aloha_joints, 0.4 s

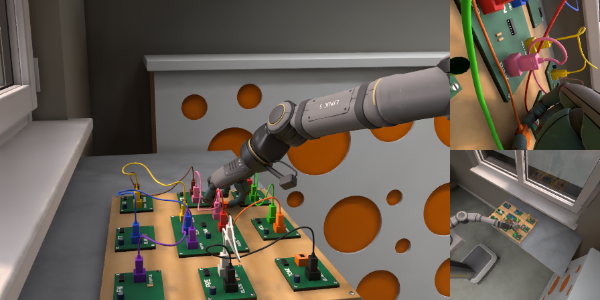R joints 5 95 -74 60 -60 -37 89, 570 -398 818, -4 -47 -88, 100 -9 0, 3, tips 14 28 90, 15 49 91, 5 37 56. Torso joints 584. Base. Camera 734 496 1133, -18 -96 -22, -98 18 -1
[0.090, 1.652, -1.285, 1.047, -1.047, -0.645, 1.558, 0.03, 0.014, 0.028, 0.090, 0.015, 0.049, 0.091, 0.005, 0.037, 0.056, 0.584, 0.000, 0.000, 0.000]

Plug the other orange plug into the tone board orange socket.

[0.077, 1.624, -1.296, 1.074, -1.071, -0.668, 1.567, 0.00, 0.016, 0.036, 0.086, 0.017, 0.040, 0.087, 0.005, 0.038, 0.053, 0.584, 0.000, 0.000, 0.000]
